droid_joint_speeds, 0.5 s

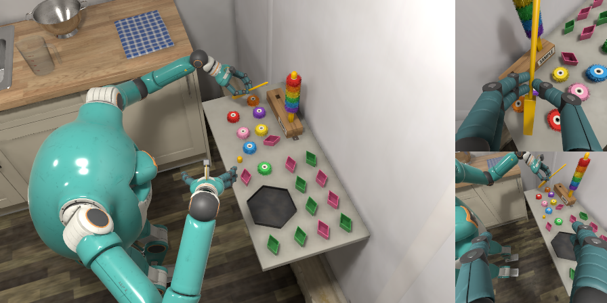R joints 61 66 -15 125 115 -71 74, 367 -80 360, 3 81 -58, 100 -5 -2, 126, tips 0 -75 146, 12 74 147, -12 74 147. L joints 14 53 22 107 -118 67 -123, 525 462 170, 76 -17 -62, -46 -82 -33, 1, tips 0 10 145, 12 -9 146, -12 -9 147. Torso joints 463. Base. Camera 439 -786 1349, -1 62 -78, 100 -7 -7

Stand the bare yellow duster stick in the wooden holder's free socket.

[0.01, 0.00, 0.00, 0.00, 0.00, 0.00, 0.01, 0.00, 0.000, 0.000, 0.000, 0.000, 0.000, 0.000, 0.000, 0.000, 0.000, 0.15, -0.32, 0.12, -0.10, -0.33, -0.40, 0.23, 1.00, 0.000, 0.000, 0.000, 0.000, 0.000, 0.000, 0.000, 0.000, 0.000, -0.002, 0.000, 0.000, 0.000]
